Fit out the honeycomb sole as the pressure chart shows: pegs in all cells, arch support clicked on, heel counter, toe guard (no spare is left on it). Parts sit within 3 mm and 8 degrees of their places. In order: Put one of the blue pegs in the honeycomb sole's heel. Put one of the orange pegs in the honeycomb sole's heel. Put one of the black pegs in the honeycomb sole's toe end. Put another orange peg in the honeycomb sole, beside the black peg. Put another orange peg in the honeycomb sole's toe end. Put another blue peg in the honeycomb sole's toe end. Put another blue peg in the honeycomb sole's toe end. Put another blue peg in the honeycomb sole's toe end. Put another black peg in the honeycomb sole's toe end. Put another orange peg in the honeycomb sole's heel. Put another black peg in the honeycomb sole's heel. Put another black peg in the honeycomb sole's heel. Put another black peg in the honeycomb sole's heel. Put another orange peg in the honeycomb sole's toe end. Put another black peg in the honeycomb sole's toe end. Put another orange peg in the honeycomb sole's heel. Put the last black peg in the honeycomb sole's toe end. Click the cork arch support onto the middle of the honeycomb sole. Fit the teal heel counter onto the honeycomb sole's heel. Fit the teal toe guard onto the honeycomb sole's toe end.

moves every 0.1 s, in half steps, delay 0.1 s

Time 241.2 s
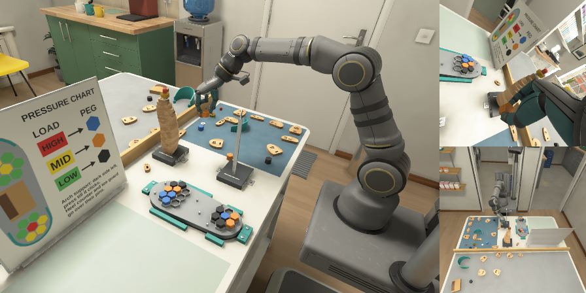C535 R495599442500600500402500479009t513524604i513553605m506538553e582545403

hold
hold
R496498483500498500500
R489496459500494500500
R480492424500484500500
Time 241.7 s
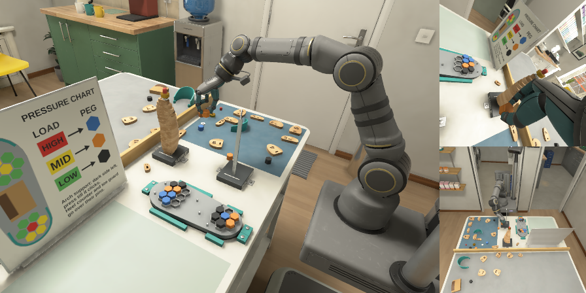C535 R495599441500600500402500478009t513524604i513553605m506538553e582545403

R472492397500472500500
R467494380500460500500
R465500371500454500500
R466512369500450500500
R467528372500448500500
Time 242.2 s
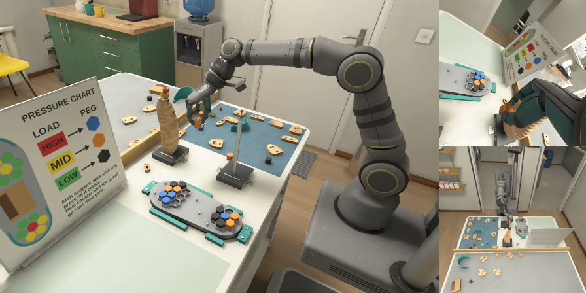C535 R490598421500600500409500458009t513524604i513553605m506538553e582544399

R468548378498448500500
R468562384498448500500
R472574389498448500500
R473580393500448500500
R475588402500448502500
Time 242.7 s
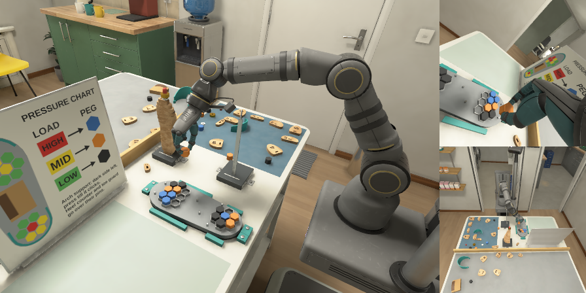C535 R483608397501600500429500429009t513524604i513553605m506538553e575548398

R476592413500452502500
R481592430500464502500
R487586450500474500500
R494570470
R497554485
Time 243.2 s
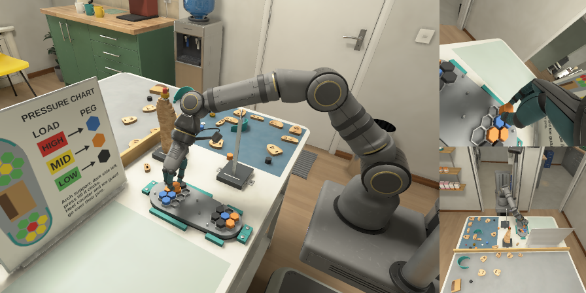C535 R479626383500600500451501413009t513524604i513553605m506538553e565556398

R499532494
hold
hold
hold
hold
